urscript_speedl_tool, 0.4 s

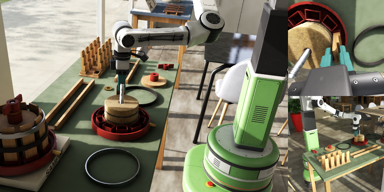R -56 556 1129, 0 100 0, -10 0 99, 20. Base. Camera 692, 3 47 88, 100 -7 0

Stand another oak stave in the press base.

speedl(in_tool([0.001, 0.002, -0.039, 0.00, 0.00, 0.00]), a=5)
rq_move(201)
set_base([0.000, 0.000, 0.000])
